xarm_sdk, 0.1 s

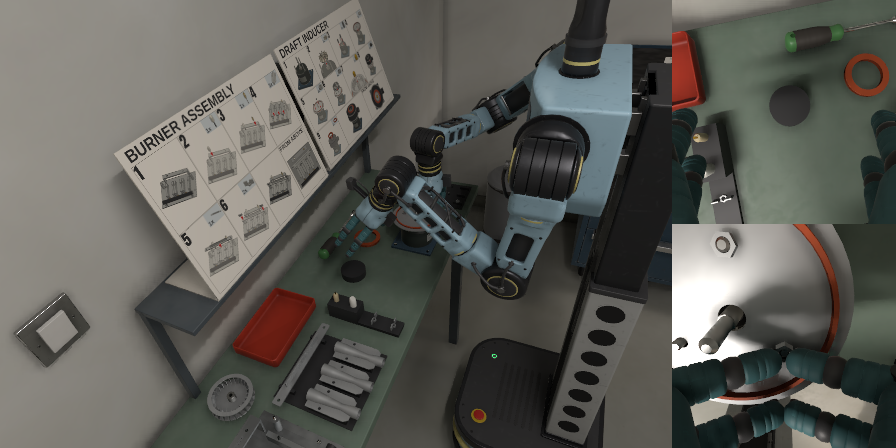R 344 -59 87, -7 0 -100, 6 -100 0, 2, tips 19 -9 109, 19 9 109, -19 7 108, -19 -7 108. L 447 186 185, 48 -12 -87, -25 -97 0, 112, tips 19 66 131, 19 -66 131, -19 -66 131, -19 66 132. Base. Camera 49 920 876, 42 -66 -62, -89 -44 -13
right.set_servo_cartesian([344.2, -58.9, 86.7, -179.9, 4.2, 3.7])
right.set_gripper_position(13)
right.move_thumb(18.6, -8.8, 108.6)
right.move_index(18.6, 9.1, 108.6)
right.move_middle(-18.6, 7.0, 108.2)
right.move_ring(-18.6, -7.1, 108.3)
left.set_servo_cartesian([447.1, 185.7, 184.7, 179.9, -29.9, -14.2])
left.set_gripper_position(850)
left.move_thumb(18.5, 66.4, 131.4)
left.move_index(18.6, -66.0, 131.2)
left.move_middle(-18.6, -65.8, 131.1)
left.move_ring(-18.6, 65.9, 131.5)
base.move(0.0, 0.0, 0.0)

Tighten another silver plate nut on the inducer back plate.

right.set_servo_cartesian([347.8, -68.9, 85.3, -180.3, 4.5, 34.7])
right.set_gripper_position(62)
right.move_thumb(18.6, -12.0, 109.0)
right.move_index(18.6, 12.5, 109.0)
right.move_middle(-18.6, 8.5, 107.7)
right.move_ring(-18.6, -8.6, 107.9)
left.set_servo_cartesian([447.1, 185.7, 184.7, 180.0, -29.9, -14.2])
left.move_thumb(18.5, 66.0, 131.2)
left.move_index(18.6, -66.4, 131.0)
left.move_middle(-18.6, -65.8, 131.2)
left.move_ring(-18.6, 65.6, 131.4)
